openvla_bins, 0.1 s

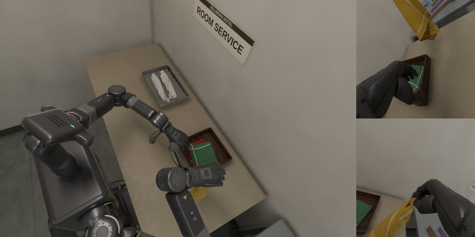R 133 203 682, 30 37 88, 93 -31 -19, 0, tips 13 51 120, 22 53 124, 4 52 124, -12 49 122, -27 52 110. L 1 160 1019, 5 51 86, -88 -39 28, 45, tips 15 -17 124, 21 -77 126, 4 -77 126, -13 -77 122, -27 -79 109. Base. Camera 1875, 8 -56 -82

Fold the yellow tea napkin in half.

128 128 127 128 129 128 0 128 128 128 128 128 128 128 128 128 128 128 128 128 128 128 128 128 128 128 128 128 120 128 128 128 128 128 128 128 128 128 128 128 128 128 128 128 114 129 125
